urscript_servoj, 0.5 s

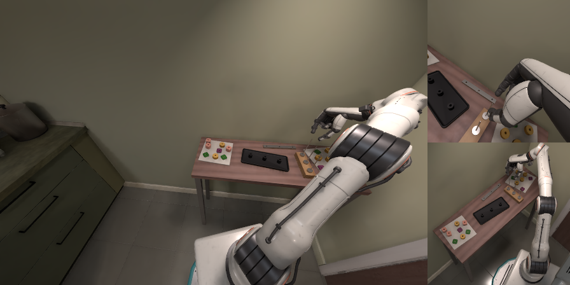R joints 66 37 61 13 96 -92, 472 -514 206, 5 30 -95, 100 -7 3, 22, tips 21 32 177, 22 89 178, 9 61 106, -14 57 94, -30 55 85. Torso joints 491. Base. Camera 22 136 683, 71 -15 -69, -21 -98 0
servoj([1.1552, 0.6412, 1.0604, 0.2347, 1.6699, -1.6103])
rq_move(214)
set_thumb([0.021, 0.032, 0.177])
set_index([0.022, 0.089, 0.178])
set_middle([0.009, 0.061, 0.106])
set_ring([-0.014, 0.057, 0.094])
set_little([-0.030, 0.055, 0.085])
set_torso([0.491])
set_base([0.000, 0.000, 0.0000])

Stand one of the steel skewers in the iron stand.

servoj([1.1678, 0.7676, 1.1286, 0.3496, 1.4964, -1.6733])
rq_move(247)
set_thumb([0.021, 0.047, 0.176])
set_index([0.023, 0.079, 0.177])
set_middle([0.009, 0.062, 0.105])
set_ring([-0.014, 0.058, 0.093])
set_little([-0.030, 0.056, 0.084])
